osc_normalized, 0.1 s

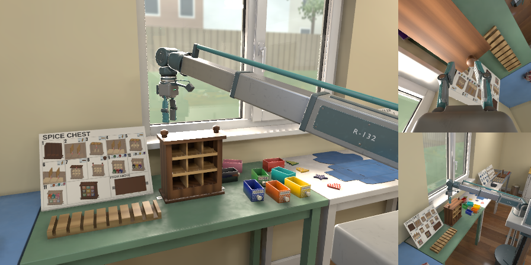R 785 420 1131, 0 0 -100, -73 69 0, 42. Base. Camera -250 652 1318, 92 -31 -23, -32 -95 0

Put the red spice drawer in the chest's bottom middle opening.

[0.023, -0.139, 0.009, 0.023, -0.010, 0.174, 0.13, 0.000, 0.000, 0.000]
